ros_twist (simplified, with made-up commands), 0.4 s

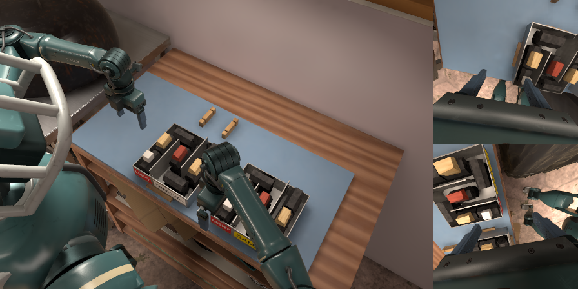R 370 -140 193, 0 1 -100, -96 -27 0, 110. L 364 252 188, 0 0 -100, 27 -96 0, 80. Base. Camera 121 -409 944, 40 45 -80, 76 -65 1

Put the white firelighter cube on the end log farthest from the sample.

right_twist: {linear: {x: 0.000, y: 0.000, z: 0.000}, angular: {x: 0.00, y: 0.00, z: 0.00}}
right_gripper: {position: 0.110}
left_twist: {linear: {x: 0.011, y: 0.082, z: 0.010}, angular: {x: 0.00, y: 0.00, z: 0.00}}
left_gripper: {position: 0.110}
cmd_vel: {linear: {x: 0.000, y: 0.000}, angular: {z: 0.000}}
